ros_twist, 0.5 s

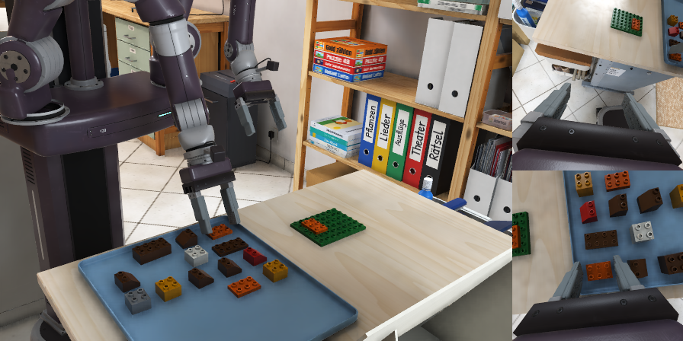R 420 -26 31, 47 -10 -88, -20 -98 1, 57. L 261 312 108, 60 -18 -78, -21 -97 6, 94. Base. Camera 1020 -665 537, -57 71 -41, 77 64 4

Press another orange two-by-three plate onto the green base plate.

right_twist: {linear: {x: 0.000, y: 0.001, z: -0.012}, angular: {x: 0.01, y: 0.01, z: -0.01}}
right_gripper: {position: 0.017}
left_twist: {linear: {x: 0.000, y: 0.000, z: 0.000}, angular: {x: 0.00, y: 0.00, z: 0.00}}
left_gripper: {position: 0.094}
cmd_vel: {linear: {x: 0.000, y: 0.000}, angular: {z: 0.000}}
